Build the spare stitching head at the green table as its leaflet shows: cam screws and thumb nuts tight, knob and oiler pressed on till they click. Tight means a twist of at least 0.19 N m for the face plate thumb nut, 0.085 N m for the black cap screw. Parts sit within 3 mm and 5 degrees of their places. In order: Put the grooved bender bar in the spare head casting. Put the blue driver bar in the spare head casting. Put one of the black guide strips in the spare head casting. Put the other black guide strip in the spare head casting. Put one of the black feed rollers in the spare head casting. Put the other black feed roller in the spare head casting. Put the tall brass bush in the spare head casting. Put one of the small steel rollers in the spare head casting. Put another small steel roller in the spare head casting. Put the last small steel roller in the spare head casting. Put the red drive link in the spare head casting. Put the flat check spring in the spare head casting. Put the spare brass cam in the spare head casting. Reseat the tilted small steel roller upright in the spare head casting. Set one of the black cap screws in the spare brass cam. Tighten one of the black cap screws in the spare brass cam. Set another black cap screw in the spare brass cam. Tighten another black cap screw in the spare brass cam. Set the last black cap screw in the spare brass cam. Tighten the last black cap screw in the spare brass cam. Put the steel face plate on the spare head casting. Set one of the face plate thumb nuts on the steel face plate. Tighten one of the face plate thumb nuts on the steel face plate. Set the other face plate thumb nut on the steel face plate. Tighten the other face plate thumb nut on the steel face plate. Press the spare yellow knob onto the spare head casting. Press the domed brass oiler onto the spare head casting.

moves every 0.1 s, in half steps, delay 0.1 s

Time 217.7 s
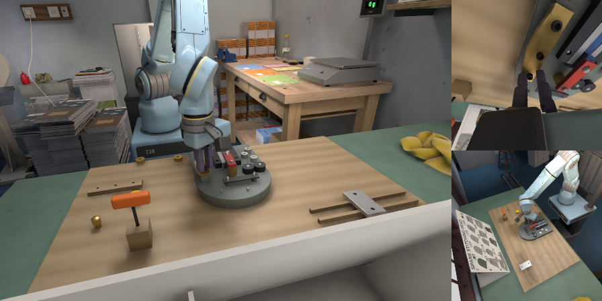C526 R485572371500600501569499572014e478465430

R501496498500478500500
R500494496500450500500
R501494494500420500500
R503498495500398500500
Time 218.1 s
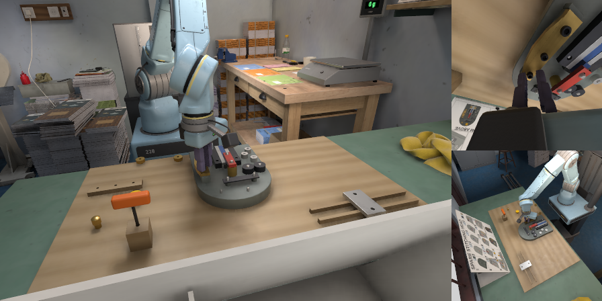C526 R485571371500600501549500587014e476465429

R505500498500388500500
R506500501500386500500
R506500501500384500500
R505500503500384500500
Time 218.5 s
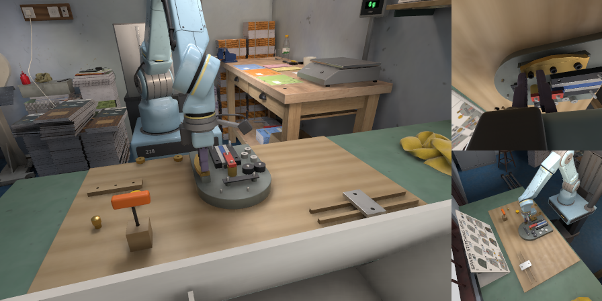C526 R486571371500600500467500594014e469464426

R506500505500384500500
R505500507500384500500
R502500505500384500500
R501500507500386500500
